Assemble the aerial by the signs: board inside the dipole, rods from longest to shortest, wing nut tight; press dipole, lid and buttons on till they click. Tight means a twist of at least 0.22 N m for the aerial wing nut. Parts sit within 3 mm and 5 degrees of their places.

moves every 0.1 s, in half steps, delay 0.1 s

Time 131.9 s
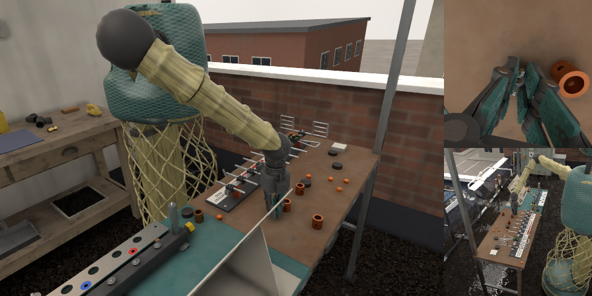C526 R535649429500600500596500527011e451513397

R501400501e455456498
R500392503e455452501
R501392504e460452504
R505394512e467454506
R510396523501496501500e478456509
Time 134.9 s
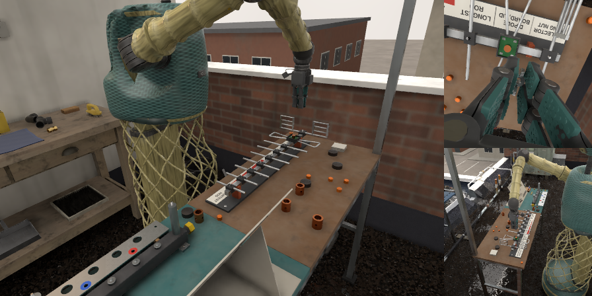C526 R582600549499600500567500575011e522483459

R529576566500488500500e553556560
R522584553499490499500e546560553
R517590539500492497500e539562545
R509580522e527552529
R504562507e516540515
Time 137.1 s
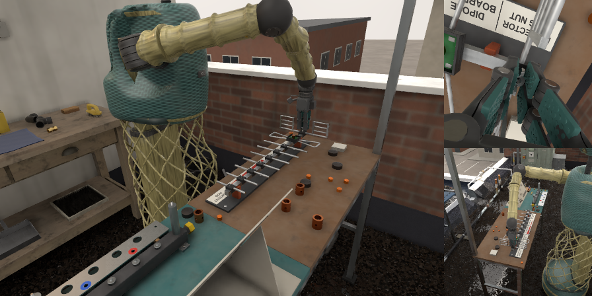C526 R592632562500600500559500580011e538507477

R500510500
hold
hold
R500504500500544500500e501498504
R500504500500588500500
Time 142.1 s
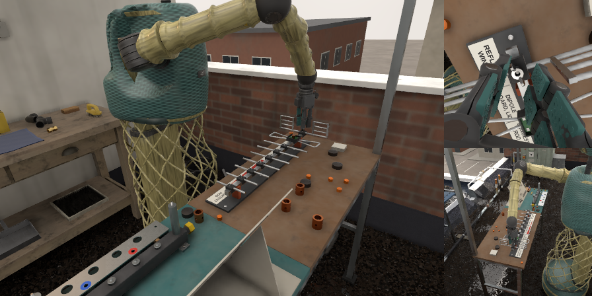C526 R592628562500600500538500407029e538498482

R500500500500396500500
R500502500500398500500e499528482
R500500500500398500500e498526480
R499500501500396500500e499524484
R500500500500396500500e498522483
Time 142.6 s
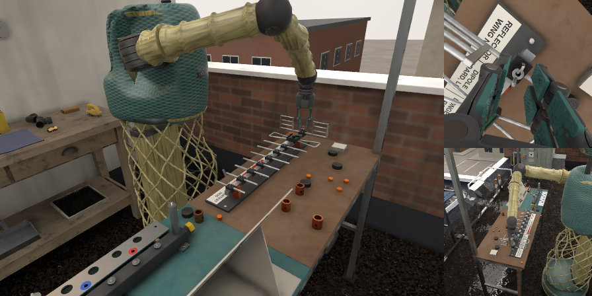C526 R592628562500600500598500481029e537506476

R499500501500398500500e499522487
R500500500500396500500e499524487
R500500500500394500500
R500500500500396500500e499518490
R500500500499396499500e499520490
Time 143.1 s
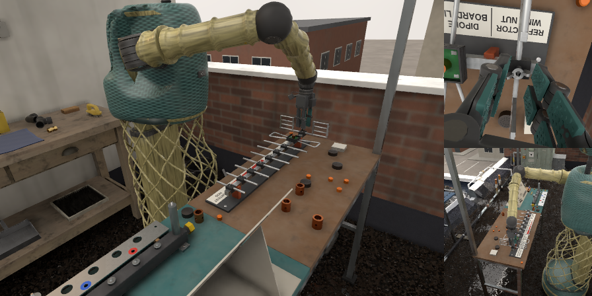C526 R592628562500600500570500572029e537512472

R500500500500396500500
R500500500500396500500e499514493
R499500501500398500500e498520489
R499500501500398500500
R500500500500400500500e497512491
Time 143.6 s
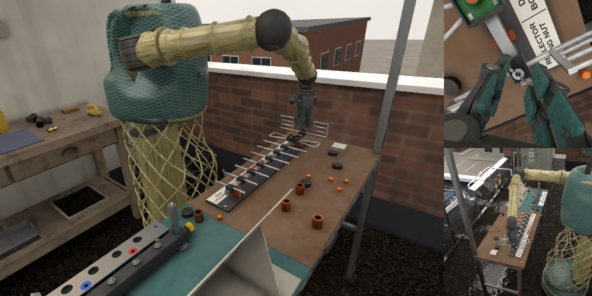C526 R592629562500600500479500598029e537517470

R500500500500402500500
R500500500500412500500e500510497
R500500500500448500500
R500500500500484500500
hold
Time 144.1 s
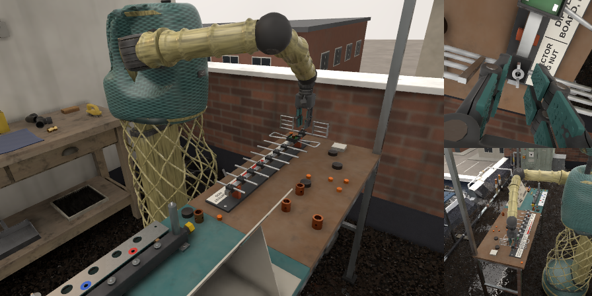C526 R592628562500600500421500561029e536519468

hold
R500514500
R500528500e504520504
R500524500e503518503
R500512500e501508501
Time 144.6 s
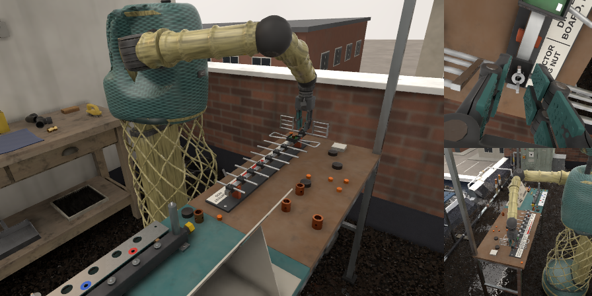C526 R592632562500600500421500561029e537521469

Re501504501
R499500501
hold
R500500500500500500471
hold
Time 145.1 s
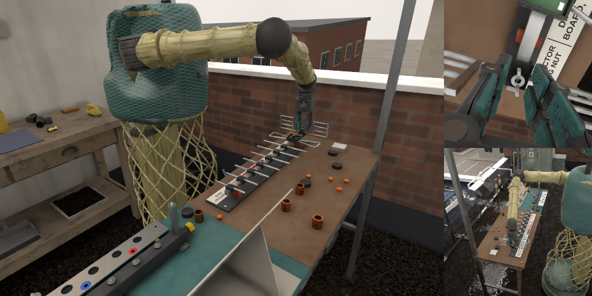C526 R592633562500600500421500561029e537522469

hold
hold
R500500500500506500500
R500498500500542500500e500498500
R500498500500578500500
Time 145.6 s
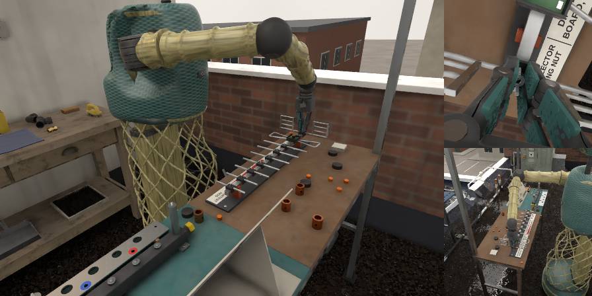C526 R592633562500600500424500565011e537522469

R500498500500596500500e500488503
R500498500500598500500e500488503
R499498499500598500500e501490504
R499498499500600500500
R500498500500602500500e503488509
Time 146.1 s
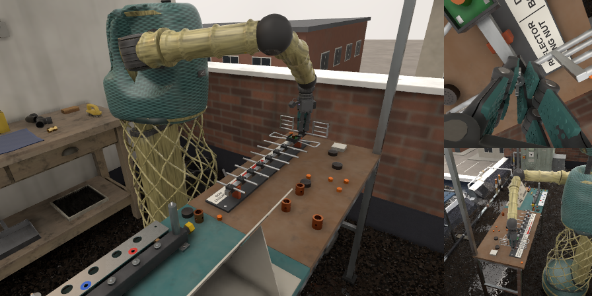C526 R592633562500600500505500600011e537520470

R500498500500602500500e503490509
R500498500500602500500e501486507
R500498500500604500500e501486507
R499498499500604500500e501486507
R500498500500604500500e502482511
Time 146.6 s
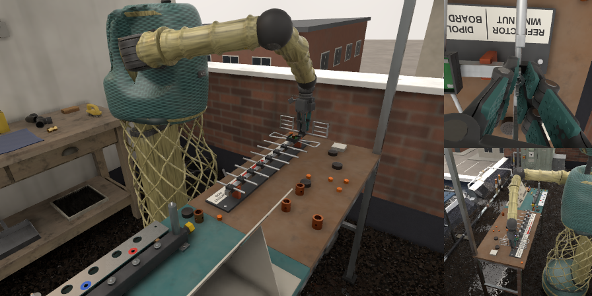C526 R592633562500600500586500552011e538516472

R500498500500604500500e502482511
R500498500500604500500e501482510
R500498500500604500500e501482510
R500498500500604500500
R500498500500604500500e502474517
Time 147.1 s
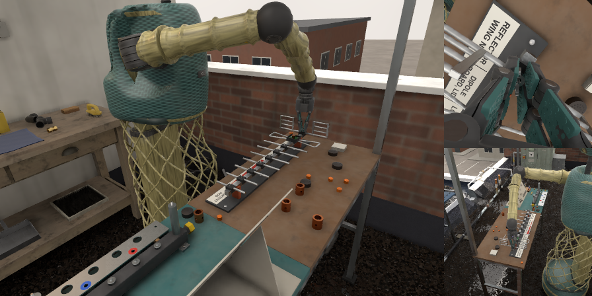C526 R592633562500600500590500457011e538512475

R500498500500602500500e501478513
R500498500500604500500e501476516
R500498500500604500500e501474518
R500498500500604500500e501474518
R500498500500604500500e501472521
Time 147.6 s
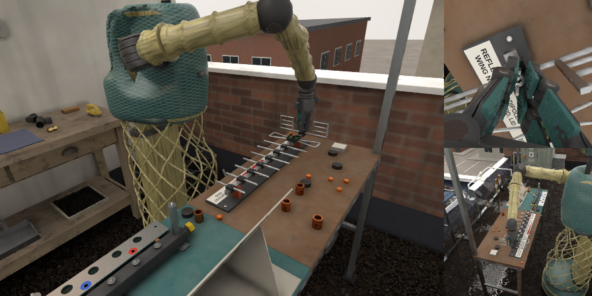C526 R592633562500600500514500401011e539505480

R500496500500604500500e501470524
R500496500499604499500e500468527
R500496500500604500500
R500496500500602500500e500464535
R500496500499602499500e499462540
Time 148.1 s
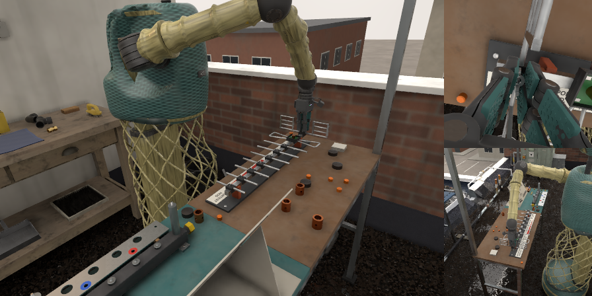C526 R592633562500600500425500434011e539497487

R500496500499604499500
R500496500500604500500e498460548
R500496500500602500500e498464548
R500496500499572499500
R500496500499532499500
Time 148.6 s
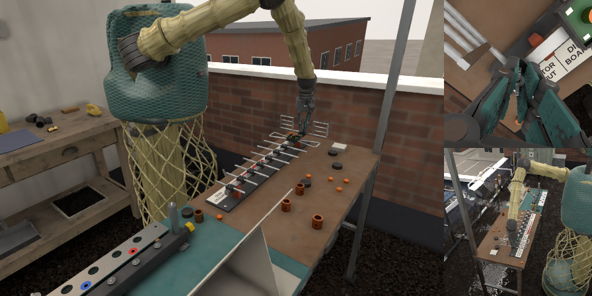C526 R592634562500600500403500523011e539488499

hold
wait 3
R500494500
R500492500
Re499500493
hold
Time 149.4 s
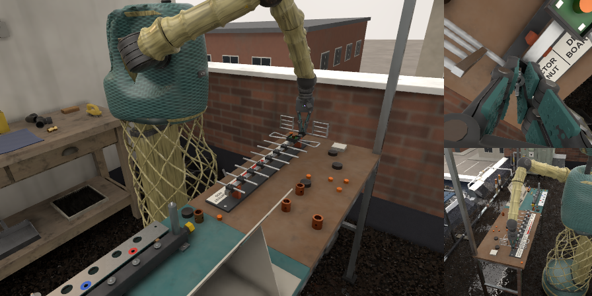C526 R592634562500600500405500530011e538486502

hold
R500492500500500500518
hold
hold
hold
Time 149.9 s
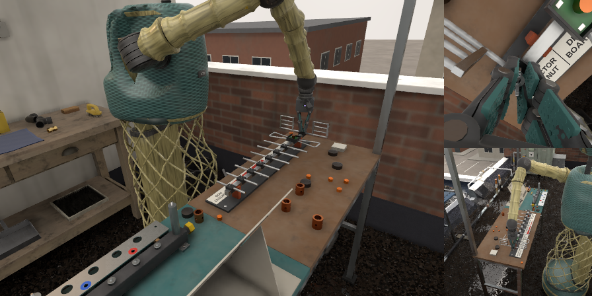C526 R592634562500600500405500530010e538487501

hold
hold
R499496501
R500478500
R500464500500486500500
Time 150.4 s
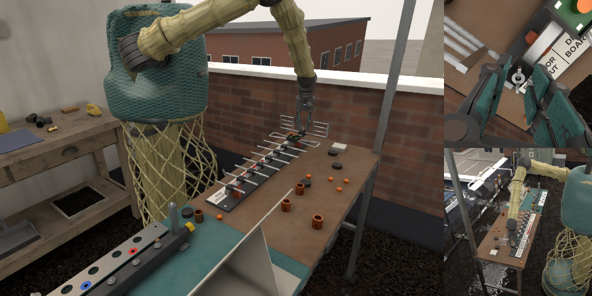C526 R592632562500600500405500530029e538485501

R497476500500448500500e494504467
R497494500500412500500e502530455
R501502499500398500500e503540451
R501502499500396500500e503540453
R499500501499396501500e502540458
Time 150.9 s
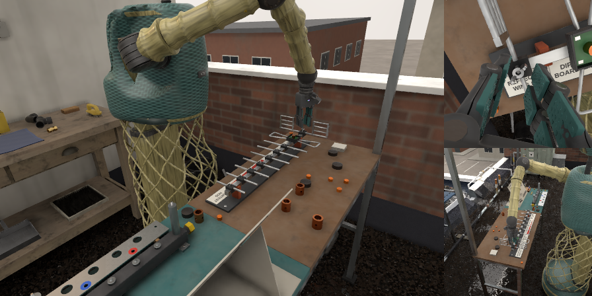C526 R592627562500600500406500465029e537488492

R499498501499396501500
R500500500500396500500e500534467
R500502500500396500500e500534467
R500502500500398500500e500534470
R499500501500398500500
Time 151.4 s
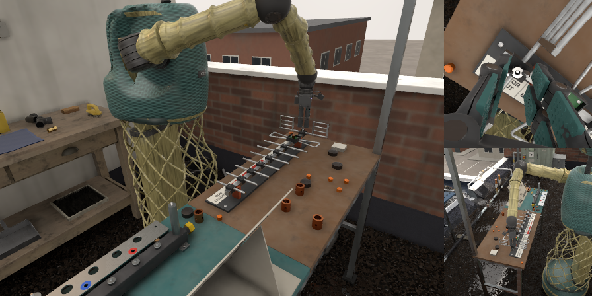C526 R592627562500600500479500402029e537498482

R500498500500396500500e499528479
R499500501500396500500e499530479
R500500500500396500500e499528482
R500500500500398500500e499524484
R500500500500398500500e499526484
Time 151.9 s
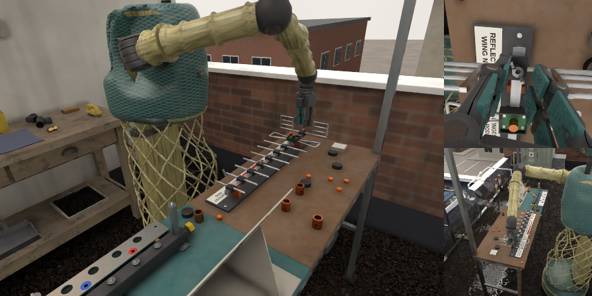C526 R592627562500600500570500429029e537506476

R500500500500398500500
R500502500500396500500e498520486
R500500500500396500500e498522486
R500500500500396500500e499520490
R500500500499396499500e499520490
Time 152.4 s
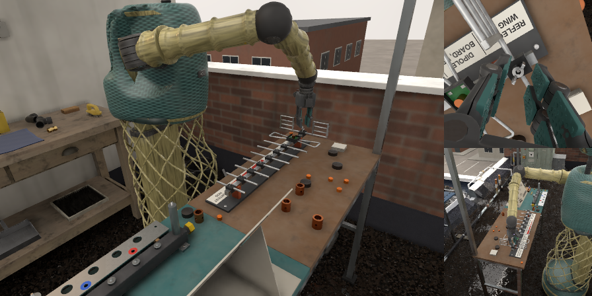C526 R592627562500600500598500519029e537512472

R499498501500396500500
R499500501500396500500e499514493
R500500500500400500500e499516493
R500500500500402500500e499516493
R500500500500402500500e497512491
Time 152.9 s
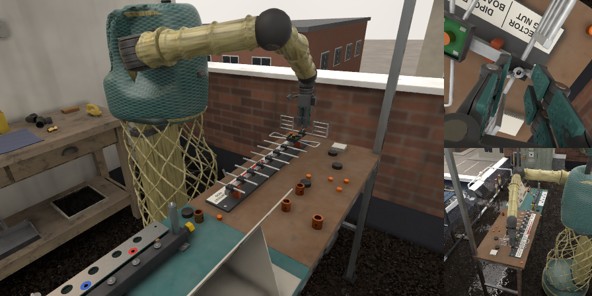C526 R592627562500600500540500592029e536516469

R499500501500400500500e497512491
R500500500500402500500
R500500500500402500500e500512497
R500500500500402500500e497516491
R500500500500404500500
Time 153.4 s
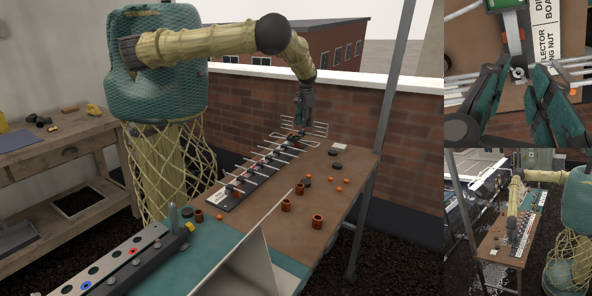C526 R592627562500600500449500586029e536519468

R500498500500436500500e501504501
R499498501500474500500
R499500501
hold
hold
hold
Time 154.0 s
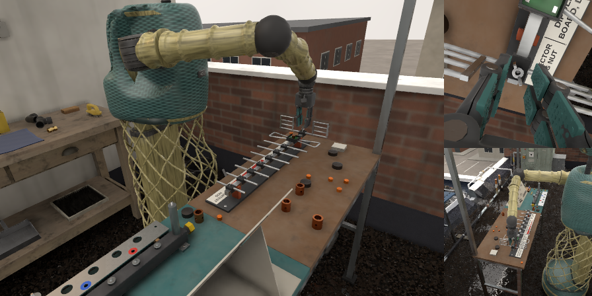C526 R592627562500600500420500560029e536521467

hold
R500504503
hold
hold
hold
R500516500
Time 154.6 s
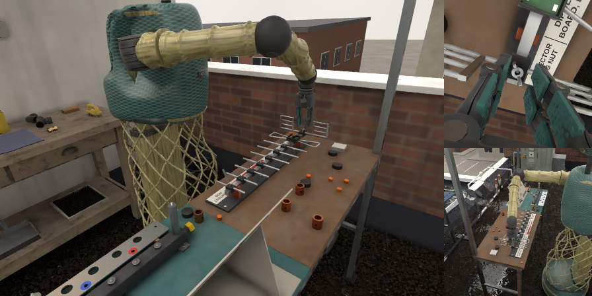C526 R592628562500600500420500560029e536521467

R500532500
R500528500e504522504
R500514500
hold
hold
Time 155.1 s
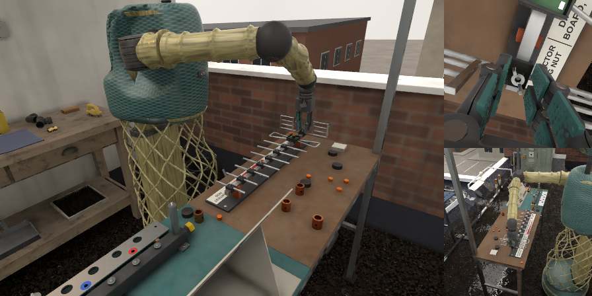C526 R592633562500600500420500560029e537524468

R500500500500500500471
hold
hold
hold
R499498501500506500500
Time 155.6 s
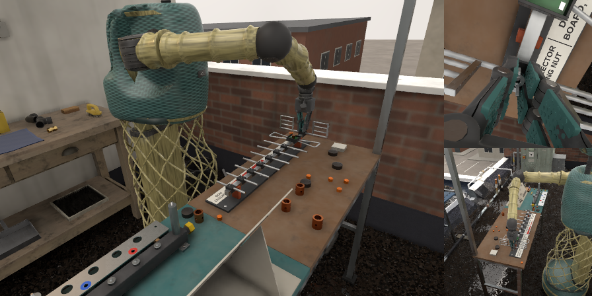C526 R592633562500600500420500560011e537525468

R499498501500542500500e500496500
R499498501500580500500e503496506
R499498501500596500500e501492504
R499498501500598500500e501492504
R499498501500598500500e501490504
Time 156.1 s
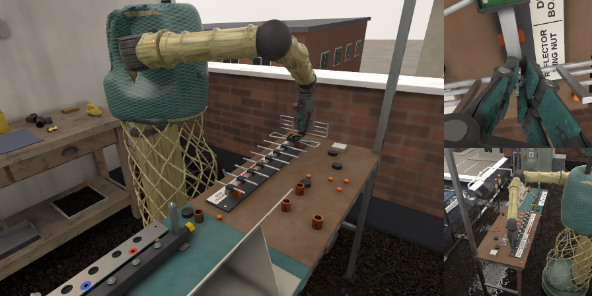C526 R592633562500600500468500595011e537524468

R499498501500598500500e501492504
R499498501500598500500e501492504
R499498501500600500500
R499498501500598500500e501490504
R499498501500600500500
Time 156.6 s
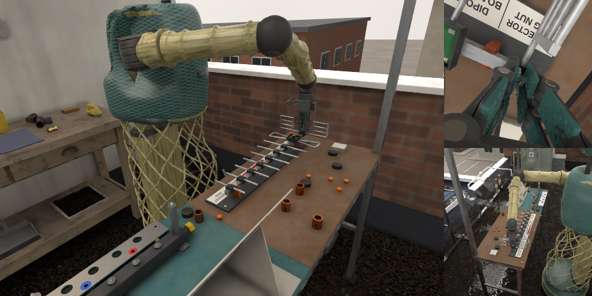C526 R592634562500600500557500582011e537521470

R499498501500600500500e501492504
R499498501500598500500
R499498501500598500500e501486507
R499498501500602500500e501486507
R499498501500604500500e501486507
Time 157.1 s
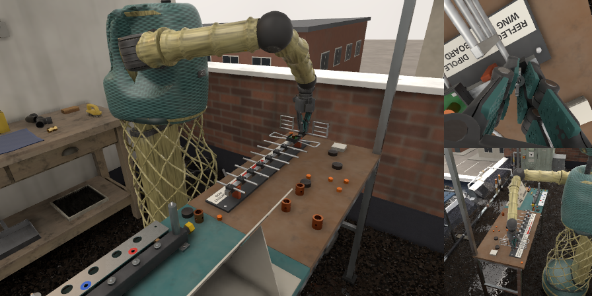C526 R592634562500600500600500502011e538518471

R499498501500604500500e501486507
R499498501500604500500e501486507
R499498501500604500500e502482511
R499498501500604500500e501480510
R499498501499602499500e501482510
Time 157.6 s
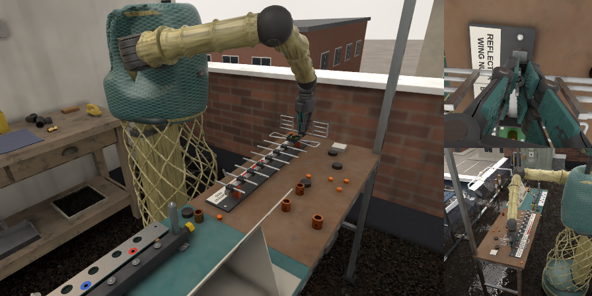C526 R592634562500600500556500417011e538514474

R499496501499604499500
R499496501501604499500e501476513
R499496501501604499500e501478513
R499496501500604500500e501476516
R499496501500604500500e502474520
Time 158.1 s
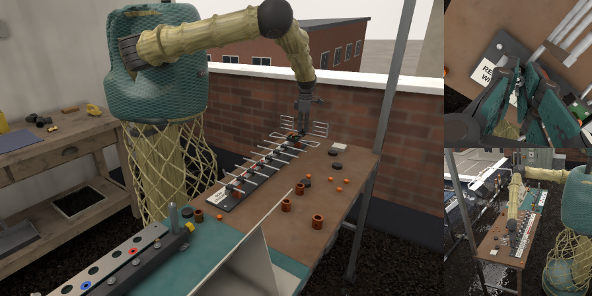C526 R592634562500600500462500408011e538509478

R499496501500604500500e501472518
R499496501500604500500e501472521
R499496501500602500500e501470524
R499496501500604500500e500468527
R499496501500604500500e500466530
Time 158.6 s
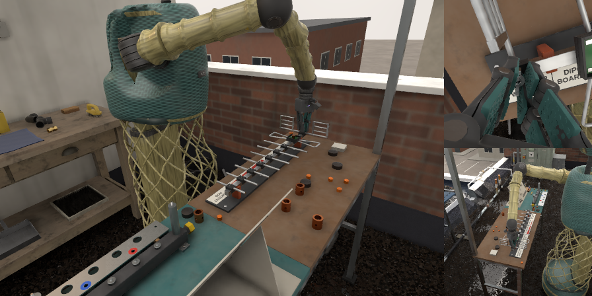C526 R592634562500600500402500481011e539502483

R499496501500584500500e500472527
R499496501499542499500
R499496501500512500500
hold
hold
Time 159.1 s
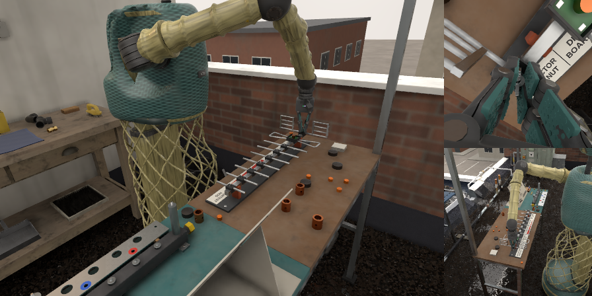C526 R592634562500600500405500530010e539496489

R499496501500498500518
hold
R500496500
hold
R501492499
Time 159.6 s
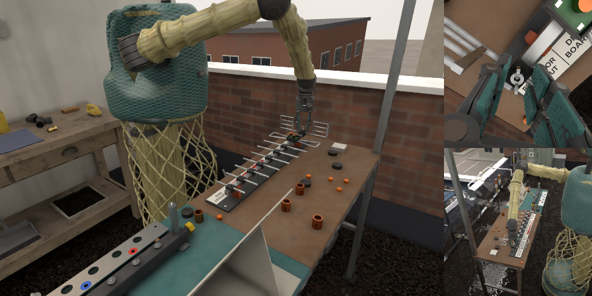C526 R592633562500600500404500529029e539496489

R500472500e493486490
R499464501500480500500e491488481
R500480500500440500500e495510474
R500498500500408500500e500530470
R501502499500398500500e500534470
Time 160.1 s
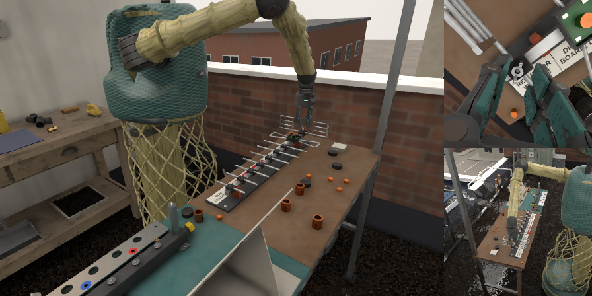C526 R591628563500600500400500499029e538495485

R500500500500398500500e498532472
R499500501500396500500e499530476
R500498500500396500500e499528479
R500502500499396501500e498528477
R500502500500396500500
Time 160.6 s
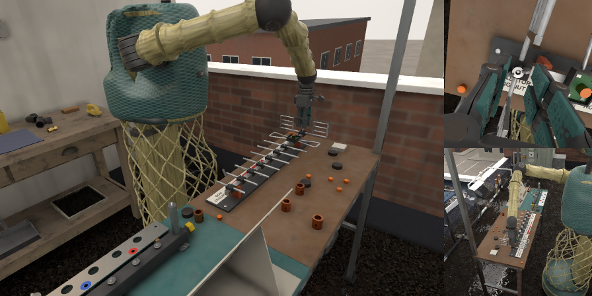C526 R592628562500600500446500416029e537503478

R500500500500396500500e498522483
R499498501500396500500e498524483
R499500501500396500500e499522487
R500502500500396500500e498520486
R500500500500396500500e498522486
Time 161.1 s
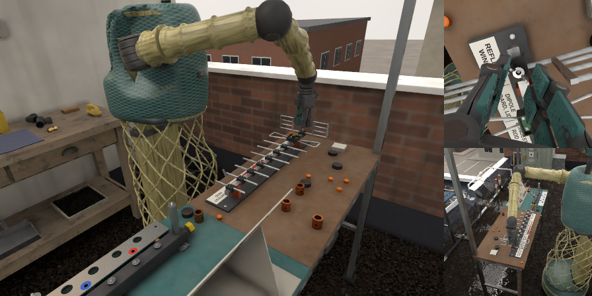C526 R592628562500600500540500409029e537510473

R500498500499396499500e499518490
R500500500499396499500
R500500500500396500500e500516494
R500500503500396500500e498520489
R500500500500398500500e499516493
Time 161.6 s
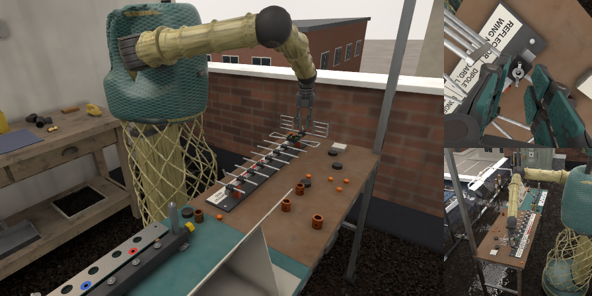C526 R592628562500600500599500483029e537514471

R499500499499398501500e499516493
R499500501500400500500
R500500503500400500500e497512491
R500500500500400500500
R501500499500402500500e499508496
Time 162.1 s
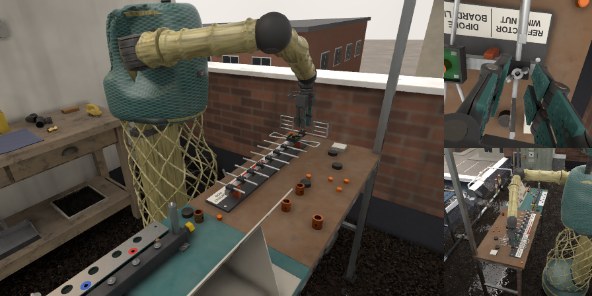C526 R592628563500600500570500571029e536519469

R500500500500402500500e499510496
R499500501500402500500e499512496
R500500500500400500500e499510496
R500500500500400500500e500510497
R500498500500402500500e500510497
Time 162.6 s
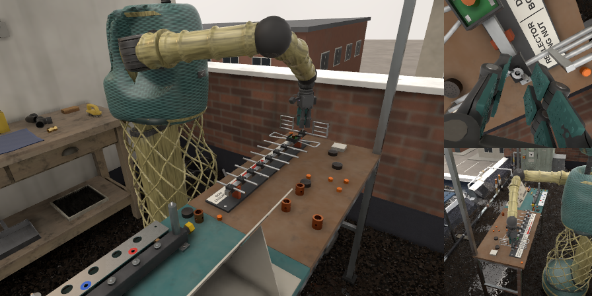C526 R592628562500600500483500599029e536521467

R500500500500402500500e499510496
R500500500500404500500e497506494
R500500500500436500500
R499500501500474500500
hold
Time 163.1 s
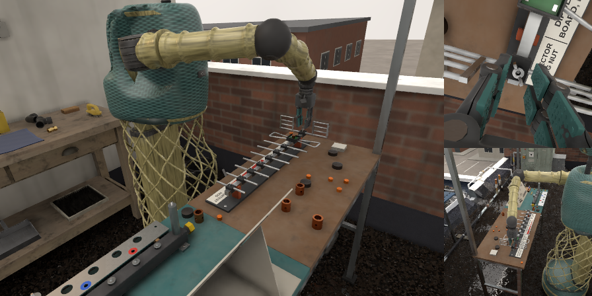C526 R592628562500600500420500560029e536523466

hold
R500518500e503516503
R500534500e504526504
R500528500e503520503
R500512500
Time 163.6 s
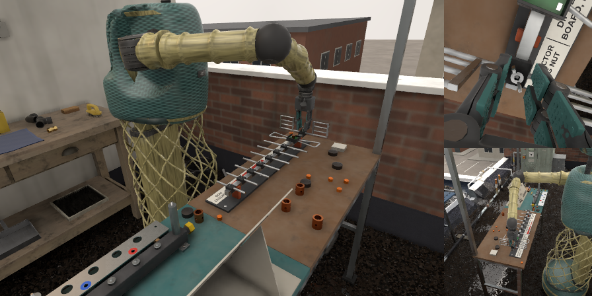C526 R592633562500600500420500560029e536526467

hold
hold
R500500500500500500471
hold
hold
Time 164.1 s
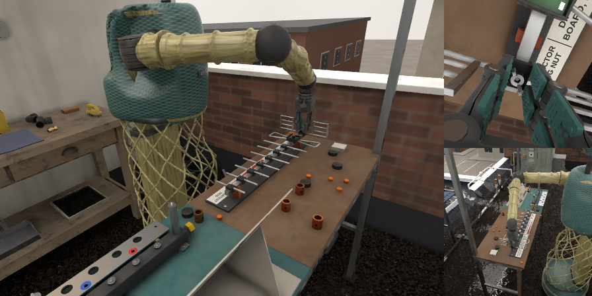C526 R592634562500600500420500560016e536527467

hold
R499498501500506500500
R499498501500542500500e500498500
R499498501500580500500
R499498501500596500500e503496506
